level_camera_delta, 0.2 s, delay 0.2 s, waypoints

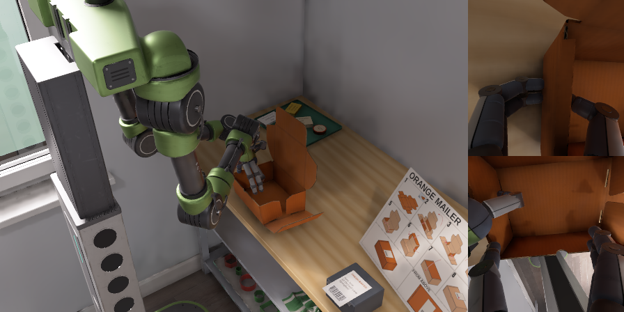R -19 1189 1432, 13 98 -15, 40 -19 -90, 126, tips 0 -82 142, 12 73 147, -12 74 147. L 27 1285 1536, 41 90 -12, 34 -28 -90, 7, tips 0 14 128, 12 -10 130, -12 -10 130. Base. Camera 1296, -4 60 80, 100 6 0

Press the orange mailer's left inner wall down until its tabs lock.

R501509496496500498496t500514506i500500500m500500500 L500501499500500500497t500500501i500503499m500502499 B500500500
